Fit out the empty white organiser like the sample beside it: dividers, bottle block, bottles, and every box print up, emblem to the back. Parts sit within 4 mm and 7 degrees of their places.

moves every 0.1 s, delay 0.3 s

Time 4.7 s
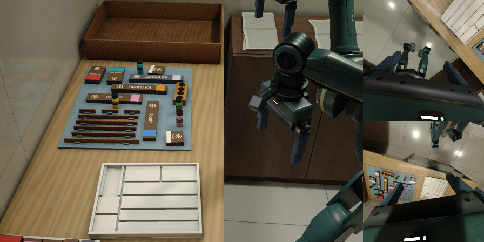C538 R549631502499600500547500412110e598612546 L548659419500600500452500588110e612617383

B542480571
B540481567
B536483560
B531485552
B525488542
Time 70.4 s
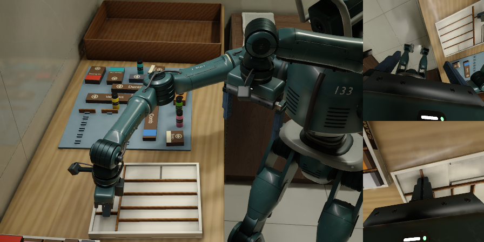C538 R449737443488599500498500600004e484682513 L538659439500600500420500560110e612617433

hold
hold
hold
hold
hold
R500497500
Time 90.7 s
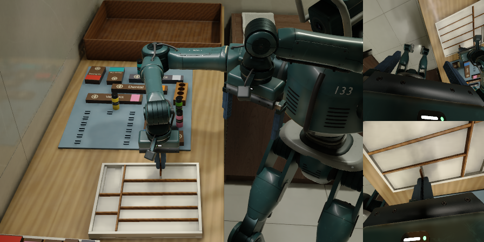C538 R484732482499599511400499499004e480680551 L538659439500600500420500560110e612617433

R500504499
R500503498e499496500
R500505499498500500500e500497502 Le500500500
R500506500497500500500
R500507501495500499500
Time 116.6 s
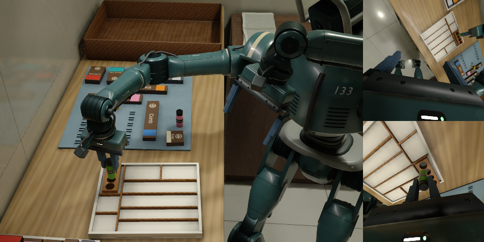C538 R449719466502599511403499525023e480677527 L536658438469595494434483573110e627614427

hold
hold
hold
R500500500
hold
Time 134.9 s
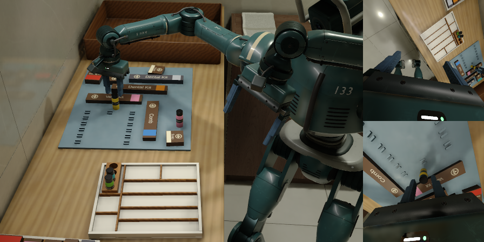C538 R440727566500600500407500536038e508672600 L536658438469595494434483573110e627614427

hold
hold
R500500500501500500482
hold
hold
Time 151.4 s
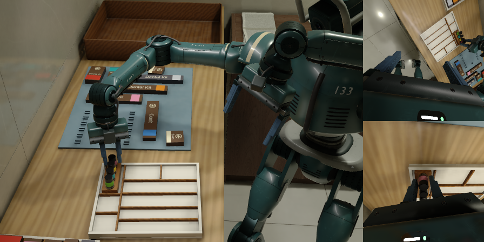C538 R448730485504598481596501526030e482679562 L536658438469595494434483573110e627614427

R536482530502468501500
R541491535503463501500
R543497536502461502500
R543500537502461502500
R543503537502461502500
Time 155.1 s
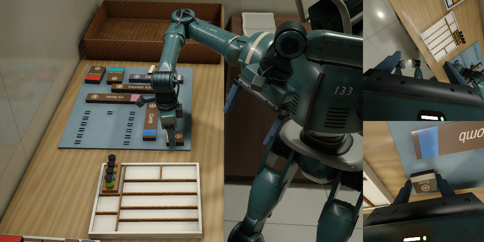C538 R492738521510600500494500600059e502672594 L536658438469595494434483573110e627614427

hold
R500500500500500500497
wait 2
R500497500
R500491499
R498479497500497500500
R496469492500491500500
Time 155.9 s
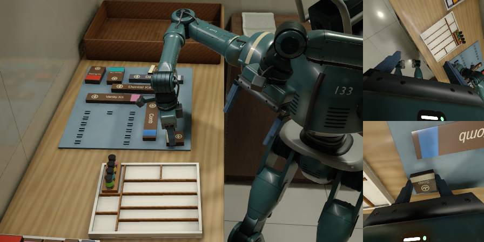C538 R492737521510600500494500600057e502672594 L536658438469595494434483573110e627614427

R492463483500482500500
R489462475500473500500
R485470468500467500500
R483481464500462500500
R483491463501461500500
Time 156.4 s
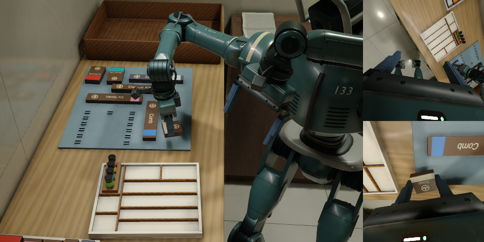C538 R488720514509600503468500595057e495673587 L536658438469595494434483573110e627614427

R483497462500461500500e480502456 Le501500500
R482500462500460500500e484500458
R481500463500461501500
R482500462499460500500
R482500462499460500500
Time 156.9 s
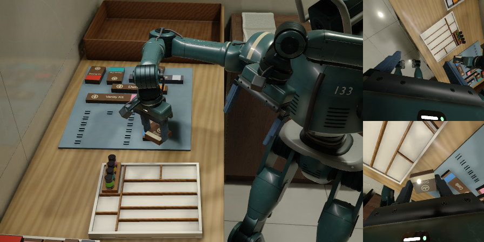C538 R479715494505599509412500548057e482676562 L536658438469595494434483573110e627614427

R482500462499461501500
R482501462499461501500
R482501462500461500500
R481500461500460500500
R481500460499460500500
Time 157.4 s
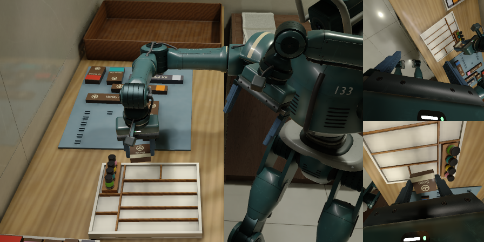C538 R468715470496599510406500467057e479676540 L536658438469595494434483573110e627614427

R482501461499460501500e505492466 Le500500500
R482503461499460501500
R481506461499461500500
R483516463499463500500
R485525467499467501500
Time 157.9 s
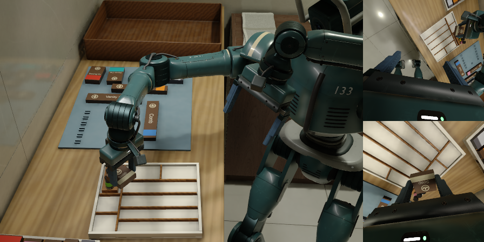C538 R458715451490599506448500415057e481674520 L536658438469595494434483573110e627614427

R488529476499476501500
R492528485499484501500
R495520493499492501500
R498511498
R500503500500500500500
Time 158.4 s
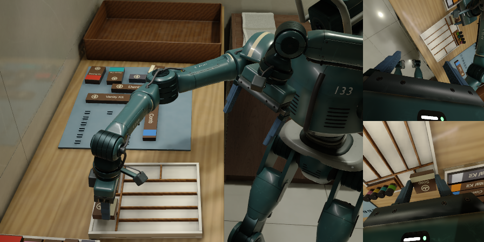C538 R451727435489599501499501400057e487677504 L536658438469595494434483573110e627614427

R500501500
hold
hold
hold
R499502500
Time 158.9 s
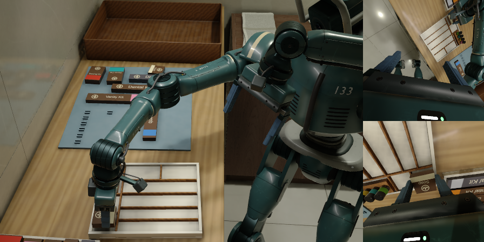C538 R451730435488599500502501400057e487678504 L536658438469595494434483573110e627614427

R498505500
R499506500
R500505500
R500505500
R500506500
R500506500
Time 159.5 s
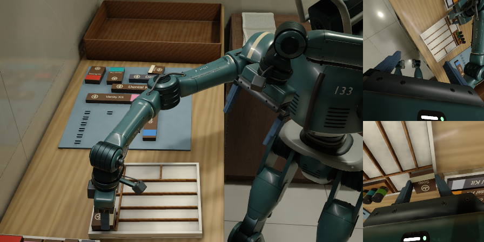C538 R451732435488599500502501400057e488679503 L536658438469595494434483573110e627614427

R500505500
R500503500
hold
hold
R500500500499500500507
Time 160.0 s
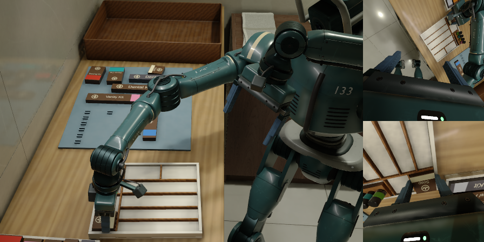C538 R451735435488599500502501400057e488681503 L536658438469595494434483573110e627614427

hold
hold
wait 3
R500497500
R500492501501501500500
R501481504500503500500
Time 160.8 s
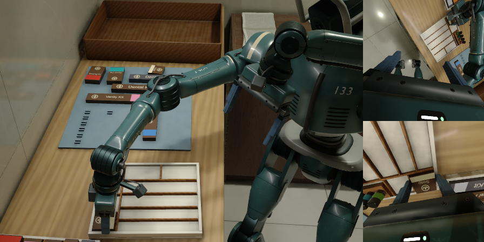C538 R451735435488599499502500400064e487681504 L536658438469595494434483573110e627614427

R501472509500507500507
R502468521500515500500
R504470533500523500500
R505480543500531499500
R506490548499536499500
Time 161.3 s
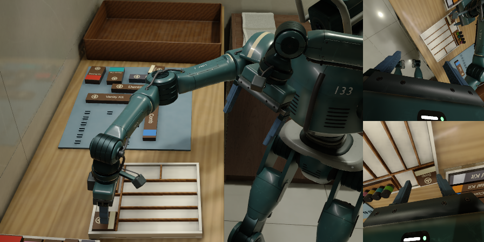C538 R451724440488599501489500401071e485676509 L536658438469595494434483573110e627614427

R506497551499537499500
R506500551500537499500
R507501552500538498500
R507501551499538498500
R507500551500538499500
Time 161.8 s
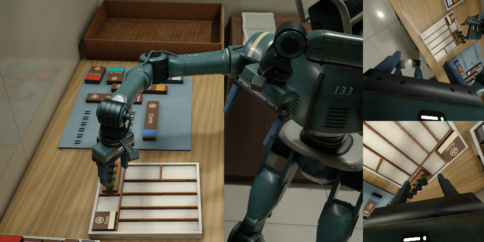C538 R454718466491599505430498428071e479676534 L536658438469595494434483573110e627614427

R507500551500538499500
R506501550499538499500
R506501550499537500500
R506500551500538500500
R507500550500538499500
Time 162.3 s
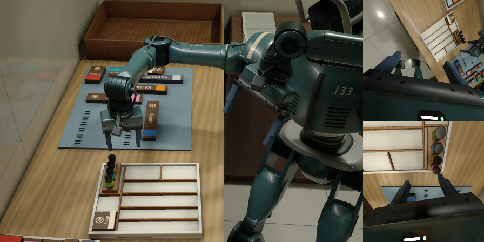C538 R458718494498600507400498493071e482676561 L536658438469595494434483573110e627614427

R507500550499538499500
R506500550499537500500
R506500550500537501500
R506500549500537500500e532496537
R505500549500537500500e534497533
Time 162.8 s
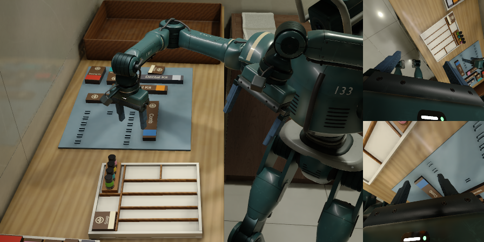C538 R462719522502600504421499561071e495674586 L536658438469595494434483573110e627614427

R505500549500537500500e535497530
R506500550500538500500e537496527
R506500549500537501500e536497523
R505500550501537501500e536498520
R505500550500537501500e536496517
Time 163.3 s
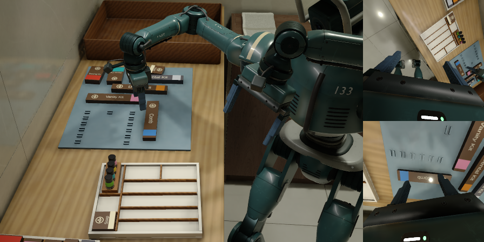C538 R465719550503600501481500598071e514671604 L536658438469595494434483573110e627614427

R505500549500537501500e534498514
R505500550501537500500e531498511
R506500550501537500500e527498508
R506500549501537500500e527498507
R505500550501537501500e523498505
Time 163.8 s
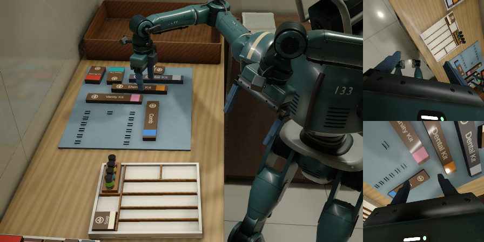C538 R469719578502600499551500586071e534670613 L536658438469595494434483573110e627614427

R505500551501537501500e521499504
R505500550501537500500e515497502
R505503549501537500500e511497501
R505509545501533500500e508501501
R505515541501530500500e505504501
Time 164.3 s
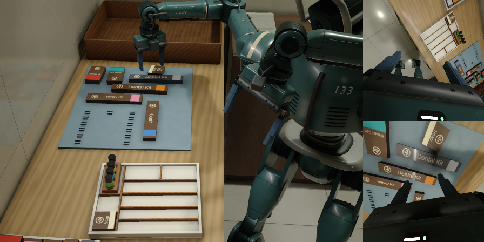C538 R472719606501600499595500530071e546669616 L536658438469595494434483573110e627614427

R503521529501522500500e502508501
R501523517501513500500
R500517508501506500500
R500509502
R500503500
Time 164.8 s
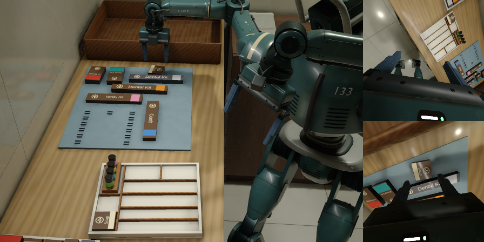C538 R474728625501600500598499482071e549672616 L536658438469595494434483573110e627614427

hold
hold
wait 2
R500502500
R500504500
R499508499
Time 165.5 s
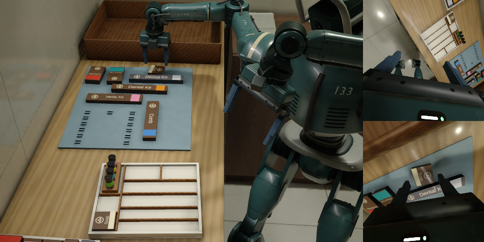C538 R474730625500600501598500480071e549672616 L536658438469595494434483573110e627614427

R499512499
R499514499
R499514500
R500510500
R500505500
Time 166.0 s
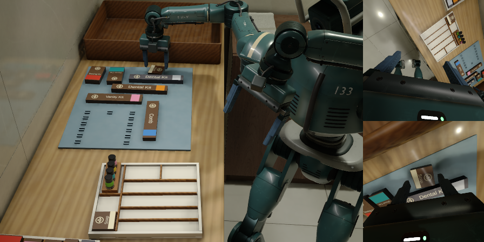C538 R474736625501600501598500481071e548674616 L536658438469595494434483573110e627614427

hold
hold
R500500500500500500497
R500500500500500500496
hold
R500500500500500500497
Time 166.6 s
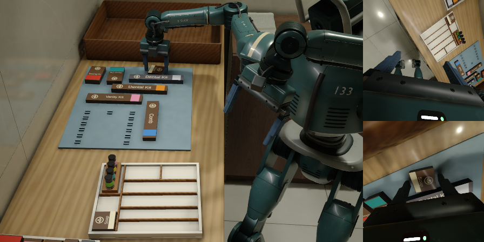C538 R474738625500600501598500481069e548675616 L536658438469595494434483573110e627614427

hold
R500500500500500500497
hold
R500500500500500500497
hold
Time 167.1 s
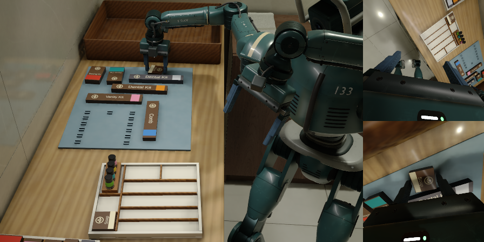C538 R474738625500600501598500481061e548675616 L536658438469595494434483573110e627614427

R500500500500500500497
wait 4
R500497500
R500492500
R500481498e502496500
R500471495500498500500e501493500
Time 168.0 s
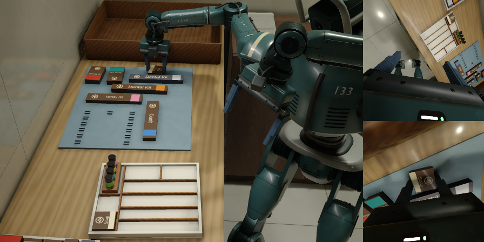C538 R474738625500600501598500481056e548675616 L536658438469595494434483573110e627614427

R499464487500492500500
R497462476500486500500
R495468463500479500500
R493479453500474500500e489494498
R492489448500472500500e486500498
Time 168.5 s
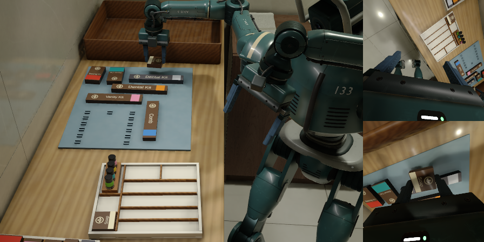C538 R473722619500600501600500492056e548669616 L536658438469595494434483573110e627614427

R492496446500471500500e481502497
R493500446500470499500e478502496
R493501447499470499500e474502494
R492500447499470500500e473503493
R492500447500470500500e469502490
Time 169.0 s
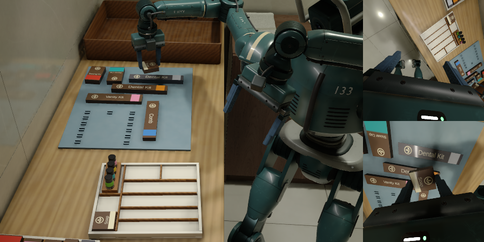C538 R469716591500600502589499545056e540668615 L536658438469595494434483573110e627614427

R492500446500470500500e466501487
R493500446499471500500e464504484
R493500446499471500500
R492500447500470500500
R492500446500470500500
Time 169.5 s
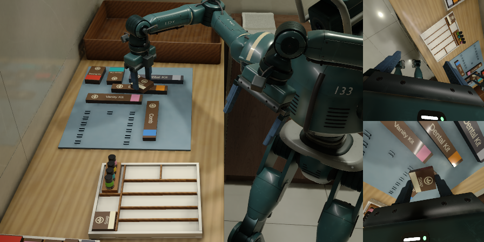C538 R464715560500600501550499587056e522669608 L536658438469595494434483573110e627614427

R492500447499471500500
R492500446499470500500
R493500447500471500500
R493500446500470500500
R492500446500470500500
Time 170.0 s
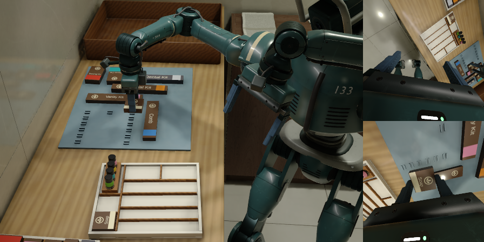C538 R460715530499600501494499600056e500672593 L536658438469595494434483573110e627614427

R492500447500471500500
R492500446499470500500
R492499446499470500500
R493500446500471501500e485501450
R493500446500470501500
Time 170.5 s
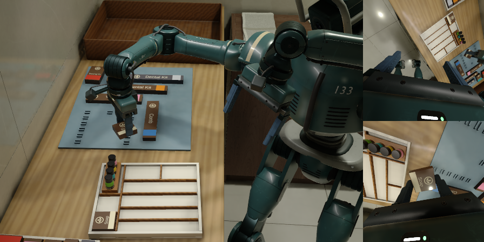C538 R455715500500600501440499580056e484677567 L536658438469595494434483573110e627614427

R492499447499470500500
R492500447499470500500
R492501448499471500500
R493503453500474500500
R494508461500478501500
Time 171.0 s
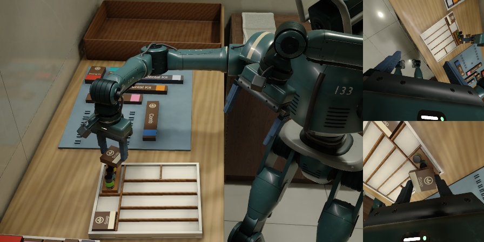C538 R451715470499600501406499534056e479677538 L536658438469595494434483573110e627614427

R496517474499486501500
R497525487499493501500
R497528496
R499526499
R500518500500500500500
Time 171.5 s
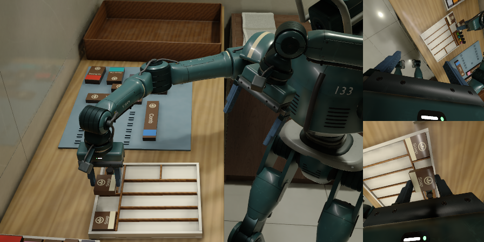C538 R449722452499600501400499499056e482678519 L536658438469595494434483573110e627614427

R500508500
R500503500
hold
hold
hold
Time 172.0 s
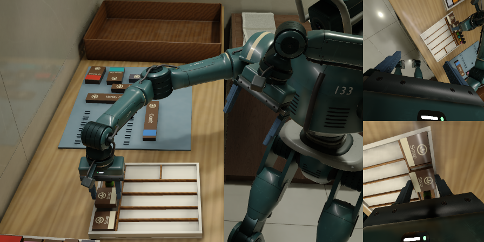C538 R448731451499600501400499499056e482682519 L536658438469595494434483573110e627614427

hold
R500502500
R500505500
R500506501
R500505501
R500505500
R500506500
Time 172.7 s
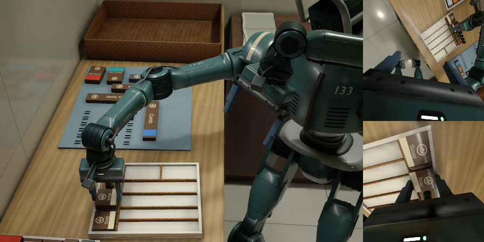C538 R448732452499600501400499499056e482682519 L536658438469595494434483573110e627614427

R500506500
R500506500
hold
hold
hold
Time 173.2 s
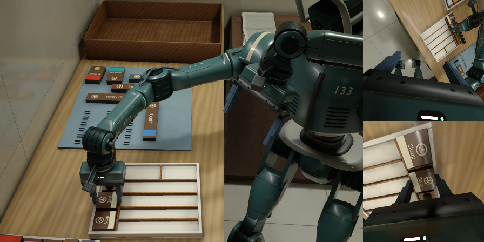C538 R448735452498600501400499499056e482684519 L536658438469595494434483573110e627614427

R500500500500500500507
hold
hold
hold
hold
hold
